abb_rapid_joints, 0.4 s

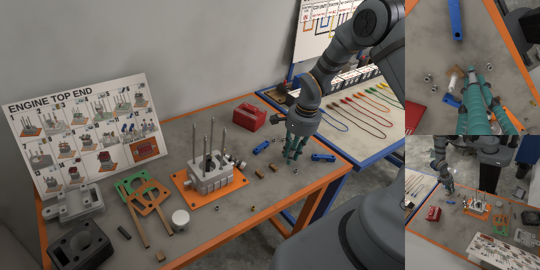R joints 79 -67 50 109 -7 25 67, 443 -230 27, 0 0 -100, -100 -8 0, 25. Torso joints 789. Base. Camera 35 383 684, 65 -39 -65, -50 -86 2
MoveAbsJ [79.3,-67.2,49.6,108.6,-6.7,25.0,67.3], vmax, fine, tool0;
g_MoveTo 25.2;
Set_torso [789.2];
Set_base [0.0,0.0,0.0];

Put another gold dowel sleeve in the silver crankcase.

MoveAbsJ [79.3,-67.2,50.2,108.5,-6.5,24.4,67.5], vmax, fine, tool0;
Set_base [0.0,-0.1,0.0];
